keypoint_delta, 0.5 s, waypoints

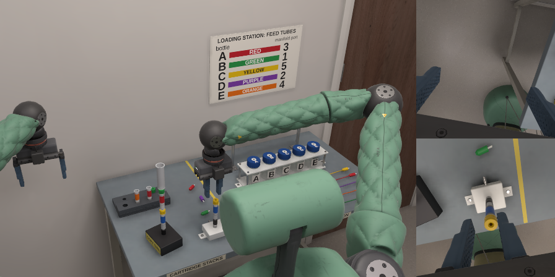R 26 843 1105, 0 100 0, 91 0 42, 30. L -490 770 1070, 0 100 0, 93 0 36, 110. Camera 1008, 1 50 86, 100 -1 0

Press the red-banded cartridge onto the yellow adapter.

R336531613499499500499499500 L499501501501500500501500500
